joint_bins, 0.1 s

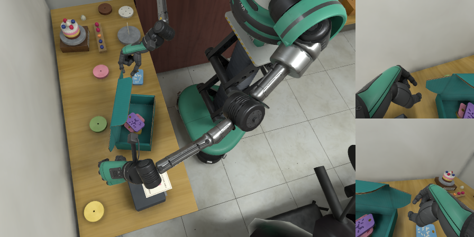R joints 69 35 -91 108 17 -78 130, 528 -40 943, 35 36 -86, 80 -60 7, 11, tips 15 29 124, 15 66 125, 7 43 74, -10 40 66, -21 39 60. L joints 60 25 -20 35 69 -62 -14, 681 287 950, -4 -52 -85, -100 8 0, 11, tips 15 -29 124, 15 -65 126, 7 -44 75, -10 -40 66, -22 -39 60. Torso joints 331. Base. Camera 602 552 1792, -20 -36 -91, -93 36 6

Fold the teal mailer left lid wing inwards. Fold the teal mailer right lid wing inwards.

128 129 131 125 133 131 127 29 128 128 128 128 128 128 128 128 128 128 128 128 128 128 128 128 128 128 128 128 128 128 29 128 128 128 128 128 128 128 128 128 128 128 128 128 128 128 128 128 128 128
